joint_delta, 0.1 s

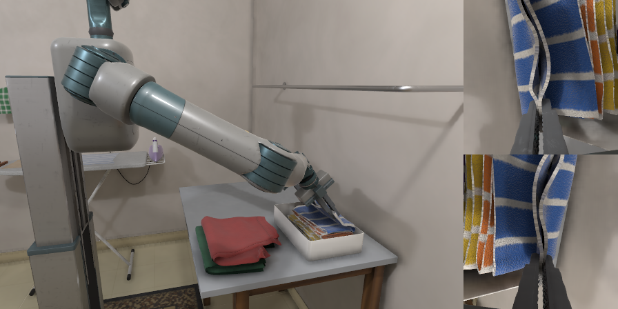R joints 62 22 -86 79 28 -60 -20, 799 -103 934, 63 2 -77, 77 3 63, 7. L joints 55 17 -76 77 21 -67 -21, 791 71 930, 63 2 -77, -77 -3 -63, 6. Torso joints 889. Base. Camera 219 -937 1392, 22 94 -24, 97 -23 0

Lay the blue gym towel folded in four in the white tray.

R486507497518486496512499 L486505494517487493518499 B500500500
